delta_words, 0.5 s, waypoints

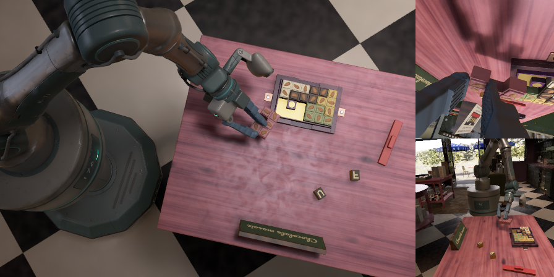R 126 1197 242, 62 66 -42, 56 0 83, 23. Base. Camera 1272, -1 99 17, 100 1 0

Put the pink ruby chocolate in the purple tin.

R right 40 away 31 cw 34 tipright 1 close 4 B500500500
